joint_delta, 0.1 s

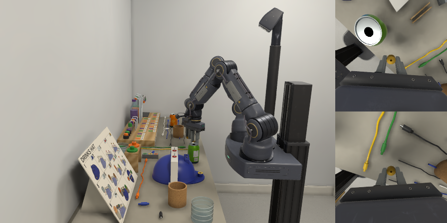R joints 33 29 8 114 -41 34 -23, 377 -366 68, 1 0 -100, 50 -86 0, 25. L joints -59 60 -11 90 -3 46 101, 346 -161 104, 0 0 -100, 73 -69 0, 25. Torso joints 531. Base. Camera 437 1487 648, 4 -98 -22, -100 -5 2

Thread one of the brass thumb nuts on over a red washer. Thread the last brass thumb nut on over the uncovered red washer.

R500500500500500500500476 L503430482521502547505475 B500500500
